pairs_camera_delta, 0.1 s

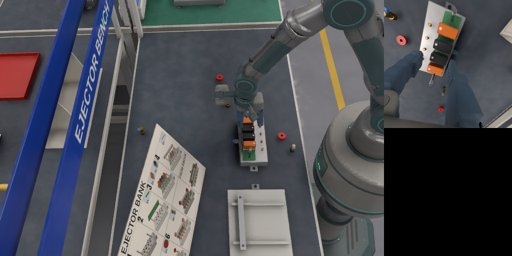R 182 -17 1336, 5 55 83, -100 7 2, 53. Base. Camera 1227, -6 -56 -83

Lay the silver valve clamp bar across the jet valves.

position x=-3 y=+9 z=-43 rotation rx=-1.4 ry=-11.3 rz=-15.4 grip=-20 | base forward=+0 left=+0 turn_left=+0.0
